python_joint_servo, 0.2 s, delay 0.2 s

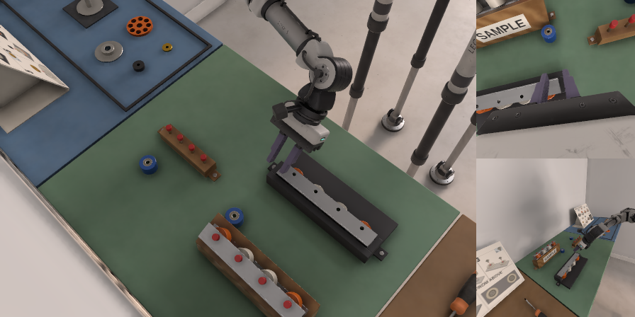R joints 45 87 -97 135 46 -81 -99, 681 157 85, 59 13 -80, 22 -98 1, 28. Torso joints 630. Base. Camera 990 577 986, -23 -45 -86, -86 51 -4
arm.servo_j([0.789, 1.511, -1.694, 2.360, 0.804, -1.414, -1.721])
arm.gripper.move(0.028)
torso.move(0.630)
base.move(0.000, 0.000, 0.000)

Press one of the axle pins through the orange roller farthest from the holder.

arm.servo_j([0.990, 1.549, -1.668, 2.224, 0.921, -1.226, -1.979])
